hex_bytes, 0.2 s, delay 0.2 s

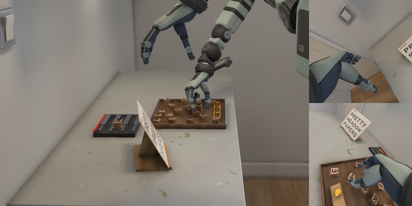R 134 485 1631, 16 94 -30, -87 -1 -49, 25, tips 13 13 105, 13 65 105, 6 36 62, -8 34 55. L 23 212 1098, 0 100 0, 100 0 9, 81, tips 13 10 103, 18 -89 104, 3 -89 105, -11 -90 102. Base. Camera 540, -1 28 96, 100 4 0

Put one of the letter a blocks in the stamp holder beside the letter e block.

8027D3876800800800C7E80182E8008007D3800800800800800800800800800800800800800000800800800800800800800800800800800800800800800
